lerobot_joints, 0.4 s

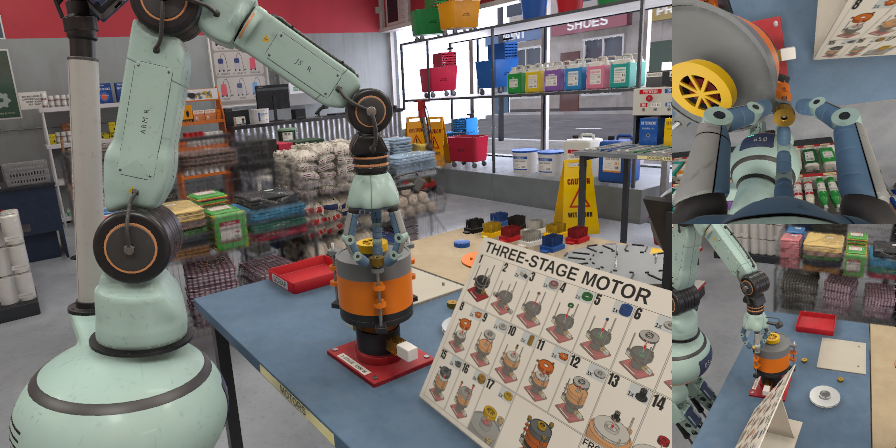R joints 26 2 119 5 52 100, 331 -161 1044, 0 0 -100, -63 -77 0, 32, tips 0 -24 146, 21 12 147, -21 12 146. Torso joints 273. Base. Camera -186 -898 1327, 50 83 -24, 85 -53 -8
{"j1.pos": 26.2, "j2.pos": 2.3, "j3.pos": 119.1, "j4.pos": 4.7, "j5.pos": 51.8, "j6.pos": 100.4, "grip.pos": 23, "thumb_x.pos": 0.0, "thumb_y.pos": -24.2, "thumb_z.pos": 146.1, "index_x.pos": 20.8, "index_y.pos": 12.0, "index_z.pos": 146.7, "middle_x.pos": -20.8, "middle_y.pos": 11.8, "middle_z.pos": 146.4, "t1.pos": 273.4, "forward.pos": 0.0, "left.pos": 0.0, "turn_left.pos": 0.0}

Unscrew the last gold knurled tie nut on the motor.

{"j1.pos": 26.3, "j2.pos": 2.2, "j3.pos": 119.3, "j4.pos": 4.9, "j5.pos": 51.6, "j6.pos": 147.2, "grip.pos": 16, "thumb_x.pos": 0.0, "thumb_y.pos": -20.2, "thumb_z.pos": 146.1, "index_x.pos": 16.8, "index_y.pos": 9.0, "index_z.pos": 146.7, "middle_x.pos": -16.8, "middle_y.pos": 9.8, "middle_z.pos": 146.4, "t1.pos": 273.4, "forward.pos": -0.2, "left.pos": -0.1, "turn_left.pos": 0.0}
